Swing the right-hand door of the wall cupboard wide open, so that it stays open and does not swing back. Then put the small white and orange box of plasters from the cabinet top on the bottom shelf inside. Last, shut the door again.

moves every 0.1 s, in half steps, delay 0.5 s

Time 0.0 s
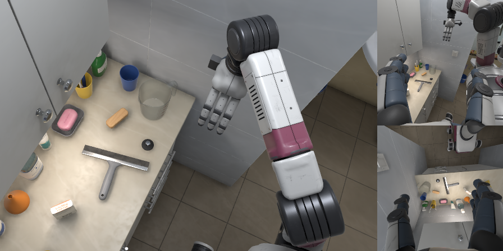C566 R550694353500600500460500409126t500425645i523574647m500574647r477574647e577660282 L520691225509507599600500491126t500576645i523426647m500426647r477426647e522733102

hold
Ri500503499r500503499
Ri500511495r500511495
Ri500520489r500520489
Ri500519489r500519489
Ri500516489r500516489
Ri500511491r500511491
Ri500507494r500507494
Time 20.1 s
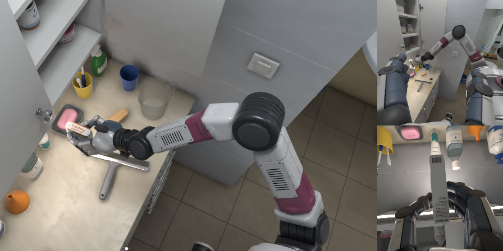C566 R462762359422553534460499408021t500480644i523519646m500519647r477519646e566676327 L520691225509507599600500491126t500576645i523426647m500426647r477426647e522733102

R508410541502508500500
R505428533
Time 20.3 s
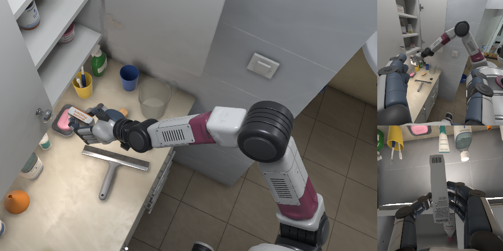C566 R464752365426553541452500412021t500480644i523519646m500519647r477519646e567672318 L520691225509507599600500491126t500576645i523426647m500426647r477426647e522733102

R501448524500502500500
R501472512
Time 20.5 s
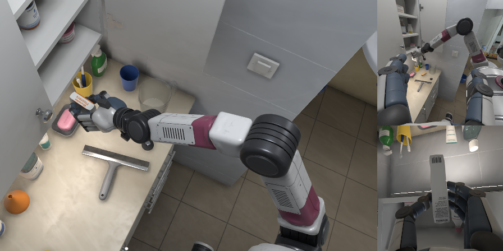C566 R465742371428553546446499416021t500480644i523519646m500519647r477519646e566669311 L520691225509507599600500491126t500576645i523426647m500426647r477426647e522733102

hold
R500500500
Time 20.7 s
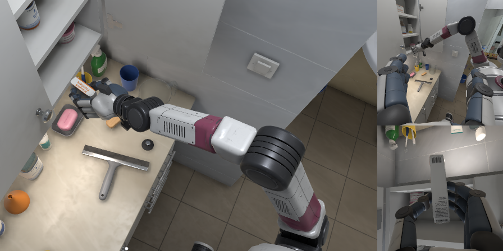C566 R467730377430553549443500418021t500480644i523519646m500519647r477519646e566668305 L520691225509507599600500491126t500576645i523426647m500426647r477426647e522733102

hold
hold
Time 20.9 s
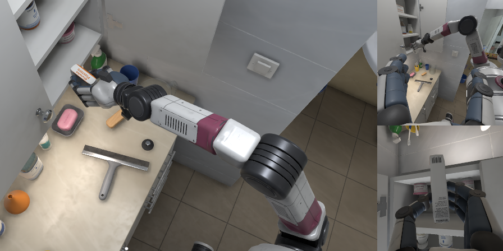C566 R467724379431553549442500419021t500480644i523519646m500519647r477519646e566668304 L520691225509507599600500491126t500576645i523426647m500426647r477426647e522733102

hold
R485500510
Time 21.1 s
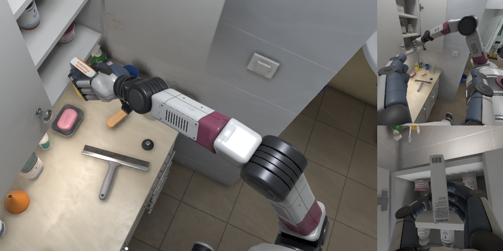C566 R467723380431553549442500419021t500480644i523519646m500519647r477519646e566667303 L520691225509507599600500491126t500576645i523426647m500426647r477426647e522733102

R469500523
R456504532
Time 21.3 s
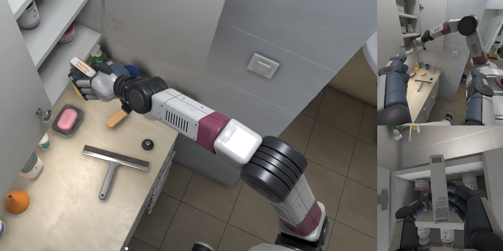C566 R467723380431553549442500419021t500480644i523519646m500519647r477519646e566667303 L520691225509507599600500491126t500576645i523426647m500426647r477426647e522733102

R450504537
R448502539e444550518
R448500539e444554520
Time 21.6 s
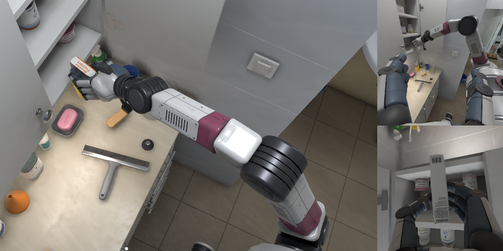C566 R466723380431553549442500419021t500480644i523519646m500519647r477519646e565668304 L520691225509507599600500491126t500576645i523426647m500426647r477426647e522733102

R446500539e451558529
R450502537e458558534
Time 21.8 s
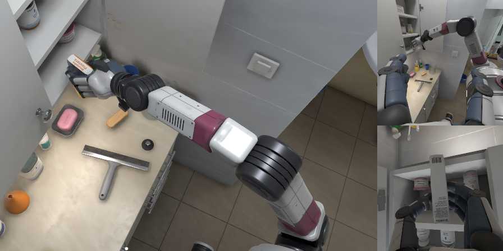C566 R463723383431553549442500419021t500480644i523519646m500519647r477519646e560672306 L520691225509507599600500491126t500576645i523426647m500426647r477426647e522733102

R463512528e471548527
R478516516e482530518
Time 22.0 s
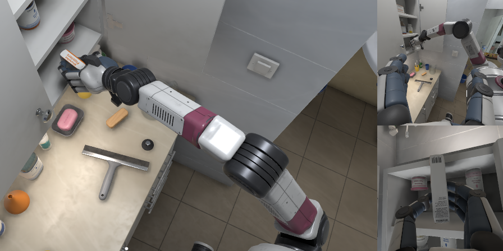C566 R457724387431553549442500419021t500480644i523519646m500519647r477519646e555677308 L520691225509507599600500491126t500576645i523426647m500426647r477426647e522733102

R491512505e493514509
R498504502e500504504
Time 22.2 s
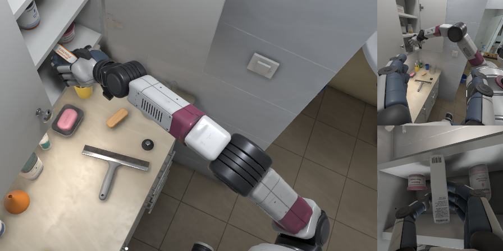C566 R450723392431553549442500419021t500480644i523519646m500519647r477519646e549683311 L520691225509507599600500491126t500576645i523426647m500426647r477426647e522733102

hold
R500500500
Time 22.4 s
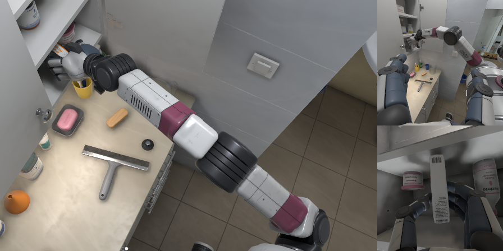C566 R446725395431553549442500419021t500480644i523519646m500519647r477519646e545689314 L520691225509507599600500491126t500576645i523426647m500426647r477426647e522733102

hold
Rt500503499i500498499m500497499r500498499
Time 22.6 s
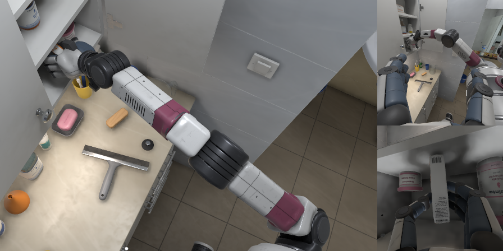C566 R444726396431553549442500419021t500480644i523519646m500519647r477519646e544690315 L520691225509507599600500491126t500576645i523426647m500426647r477426647e522733102

Rt500499500i500499500m500499500r500499500
Rt500499500i500502500m500502500r500502500
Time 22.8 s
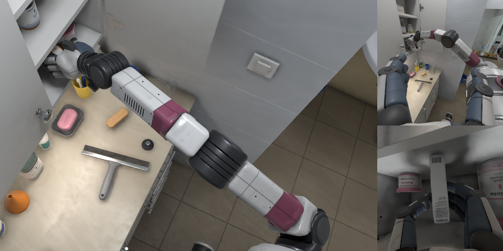C566 R444726396431553549442500419021t500480644i523519646m500519647r477519646e544691315 L520691225509507599600500491126t500576645i523426647m500426647r477426647e522733102

Rt500498500i500503500m500503500r500503500
Rt500497500i500504500m500504500r500504500
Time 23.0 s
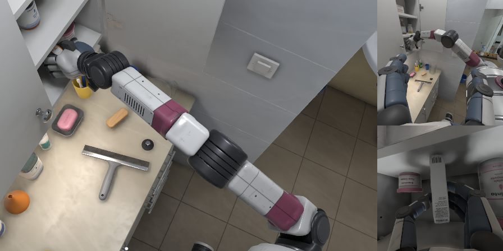C566 R444726396431553549442500419022t500480644i523519646m500519647r477519646e545690315 L520691225509507599600500491126t500576645i523426647m500426647r477426647e522733102

Rt500492500i500508500m500509500r500508500
Rt500492500i500508500r500508500
hold
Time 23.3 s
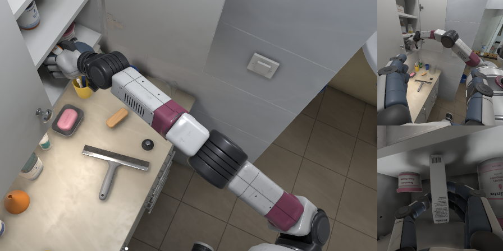C566 R444726396431553549442500419023t500478645i523519646m500519647r477519646e545690315 L520691225509507599600500491126t500576645i523426647m500426647r477426647e522733102

hold
Rt500498500
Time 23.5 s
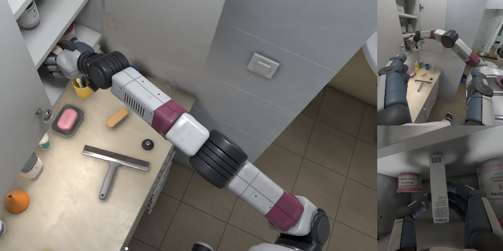C566 R444726396431553549442500419026t500477645i523521646m500521647r477521646e545690315 L520691225509507599600500491126t500576645i523426647m500426647r477426647e522733102

R509500493
R526498481
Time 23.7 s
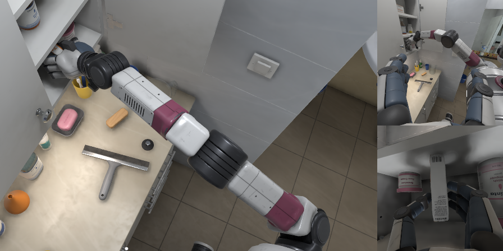C566 R444726396431553549442500419035t500474645i523526647m500526647r477525647e545690315 L520691225509507599600500491126t500576645i523426647m500426647r477426647e522733102

R548496467
R563496454
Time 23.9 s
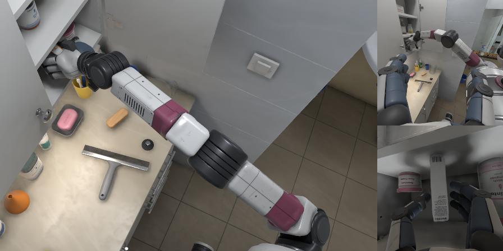C566 R444726396431553549442500419042t500470645i523529647m500529647r477529647e545690315 L520691225509507599600500491126t500576645i523426647m500426647r477426647e522733102

R563496452
R552498461
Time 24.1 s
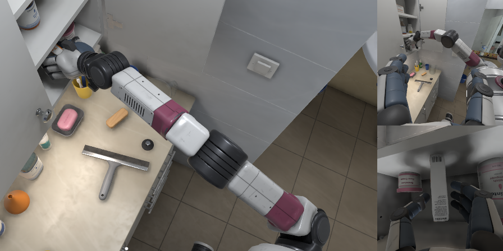C566 R445726395431553549442500419043t500469645i523530647m500530647r477530647e545689314 L520691225509507599600500491126t500576645i523426647m500426647r477426647e522733102

R535500475
R515502490
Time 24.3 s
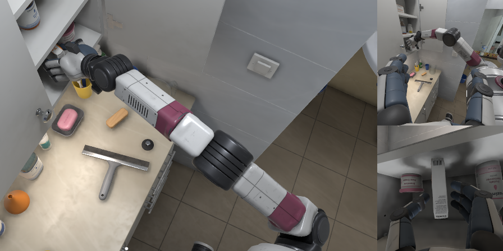C566 R450726392431553549442500419043t500469645i523530647m500530647r477530647e549683311 L519691225509507599600500491126t500576645i523426647m500426647r477426647e522733102

hold
hold
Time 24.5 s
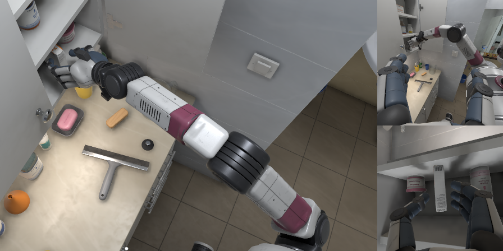C566 R458725386431552549442500419043t500469645i523530647m500530647r477530647e556676308 L520691225509507599600500491126t500576645i523426647m500426647r477426647e522733102

hold
R522506498499506506500t500496500i500504500m500504500r500504500
